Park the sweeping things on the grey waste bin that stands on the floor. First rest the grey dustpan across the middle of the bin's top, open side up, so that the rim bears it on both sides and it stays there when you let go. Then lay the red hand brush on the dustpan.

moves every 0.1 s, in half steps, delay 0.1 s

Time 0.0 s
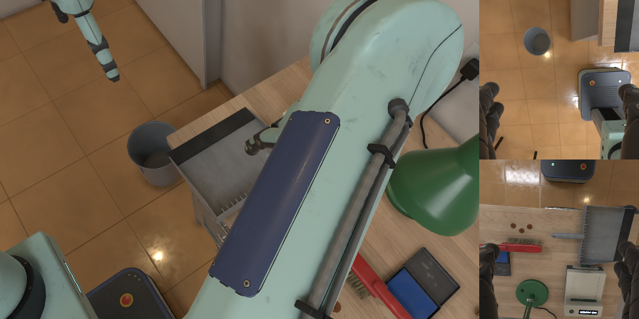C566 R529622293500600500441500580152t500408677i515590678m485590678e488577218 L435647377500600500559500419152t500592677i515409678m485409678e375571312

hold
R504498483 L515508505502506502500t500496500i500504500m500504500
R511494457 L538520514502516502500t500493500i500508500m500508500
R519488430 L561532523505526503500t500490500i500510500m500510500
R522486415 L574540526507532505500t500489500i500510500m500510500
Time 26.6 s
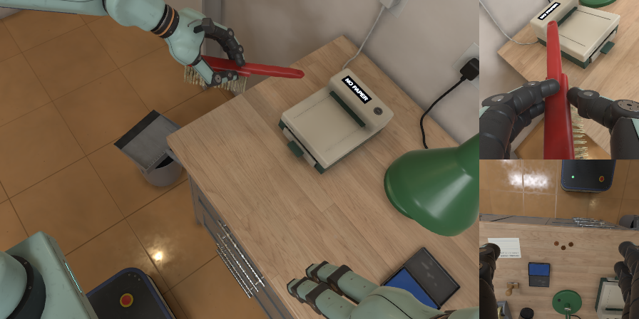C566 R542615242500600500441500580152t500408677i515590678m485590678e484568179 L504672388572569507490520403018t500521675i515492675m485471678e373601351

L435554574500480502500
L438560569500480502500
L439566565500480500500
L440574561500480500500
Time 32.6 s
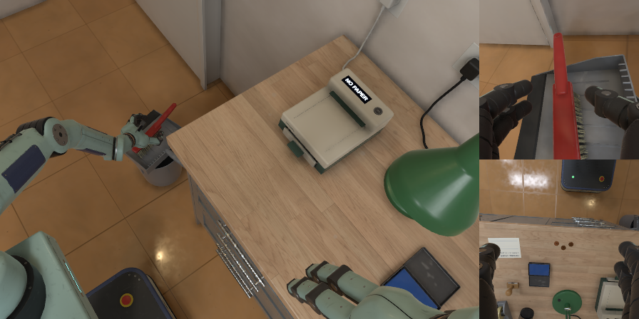C566 R542615242500600500441500580152t500408677i515590678m485590678e484568179 L429840438529566569581521446078t500550676i515452678m485447678e387711361

L492422481m500496500
L490416476m500501500
L486416464
L480414457m500503500
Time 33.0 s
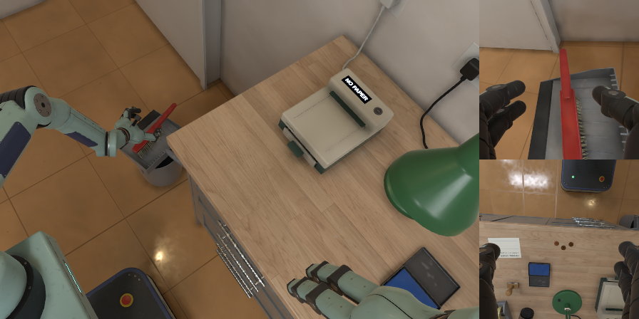C566 R542615242500600500441500581152t500408677i515590678m485590678e484568178 L427823433529566569581521446090t500557676i515445678m485442678e381691369

L479420453m500502500
L484426458
L488436466
L490446476
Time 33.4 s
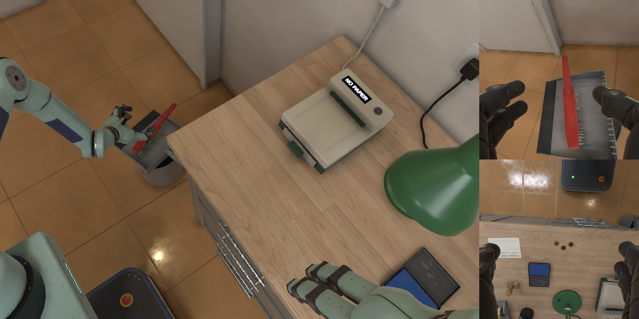C566 R542615242500600500441500580152t500408677i515590678m485590678e484568178 L423806424529566569581521446090t500557676i515445678m485444678e375674372

L495470487
L499490496
hold
hold
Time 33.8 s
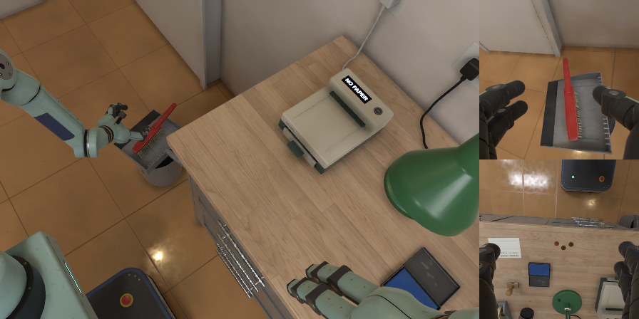C566 R542615243500600500441500581152t500408677i515590678m485590678e484568178 L422801421529566569581521445090t500557676i515445678m485444678e373670372

hold
hold
hold
hold
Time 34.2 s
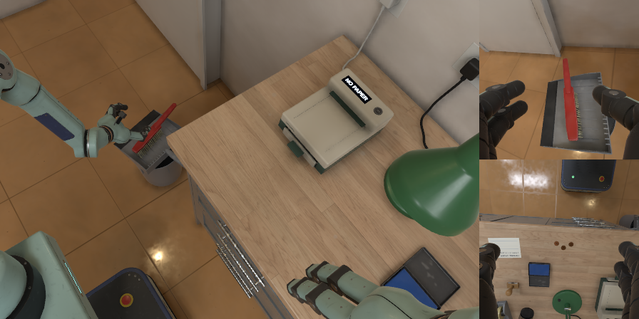C566 R542615242500600500441500580152t500408677i515590678m485590678e484568178 L422801421529566569581521445090t500557676i515445678m485444678e373671372

hold
hold
hold
hold
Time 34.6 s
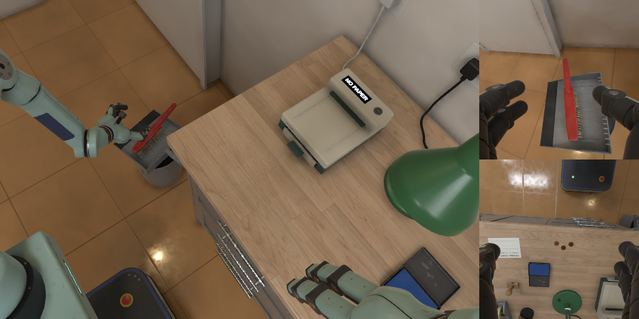C566 R542615242500600500441500580152t500408677i515590678m485590678e484568178 L422801421529566569581521445090t500557676i515445678m485444678e373671372

done
